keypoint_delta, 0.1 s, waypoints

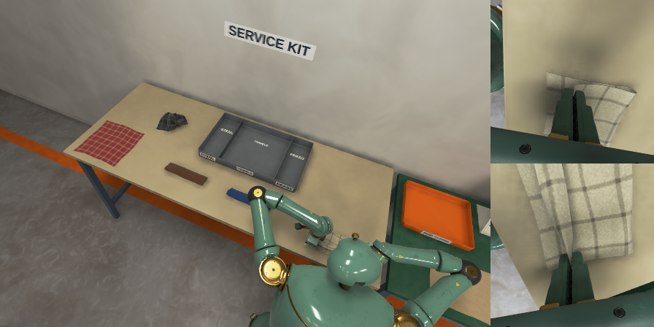R 617 1245 448, 7 98 16, 44 -18 88, 3. L 394 1243 551, 6 98 19, 44 -19 88, 2. Base. Camera 1287, 5 78 62, 100 -7 0

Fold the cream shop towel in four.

R499504498498501496502499504 L499504497498500498502499506 B500499500
